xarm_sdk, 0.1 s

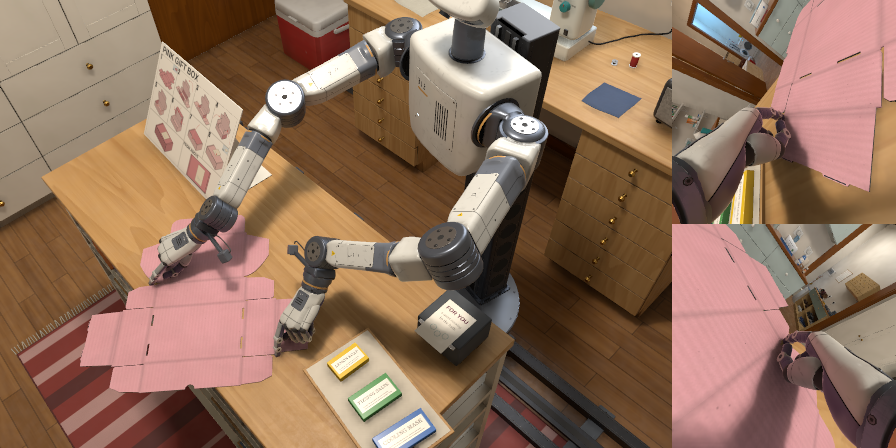R 814 -135 836, 22 -24 -94, 97 0 23, 0, tips 33 78 94, 29 112 121, 5 40 64, -10 38 59, -22 37 54. L 623 217 844, 4 26 -97, -96 -26 -10, 0, tips 32 -78 95, 28 -111 121, 5 -40 64, -10 -38 59, -22 -37 55. Base. Camera 814 915 2092, -26 -59 -77, -88 48 -7
right.set_servo_cartesian([814.4, -134.9, 835.6, 166.4, 13.7, 86.7])
right.set_gripper_position(0)
right.move_thumb(33.2, 78.2, 94.2)
right.move_index(29.4, 111.6, 120.7)
right.move_middle(5.3, 40.0, 63.9)
right.move_ring(-10.0, 37.8, 58.6)
right.move_little(-22.2, 37.3, 54.5)
left.set_servo_cartesian([623.2, 217.2, 844.2, -173.8, 13.7, -73.3])
left.set_gripper_position(0)
left.move_thumb(32.3, -77.9, 94.9)
left.move_index(28.4, -111.0, 121.1)
left.move_middle(5.5, -40.4, 63.7)
left.move_ring(-10.0, -37.7, 58.8)
left.move_little(-22.1, -37.4, 54.8)
base.move(0.0, 0.0, 0.0)

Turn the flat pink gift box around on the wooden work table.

right.set_servo_cartesian([823.6, -111.2, 833.6, 166.7, 14.1, 89.8])
right.move_index(29.4, 108.6, 121.7)
right.move_ring(-10.0, 37.9, 58.5)
right.move_little(-21.9, 36.7, 54.9)
left.set_servo_cartesian([575.2, 208.9, 847.1, -178.6, 14.1, -76.5])
left.move_thumb(32.3, -78.0, 94.8)
left.move_index(29.0, -106.1, 122.9)
left.move_middle(5.5, -40.4, 63.6)
left.move_ring(-10.0, -37.8, 58.6)
left.move_little(-22.1, -36.8, 55.4)
base.move(0.0, -0.1, 0.0)
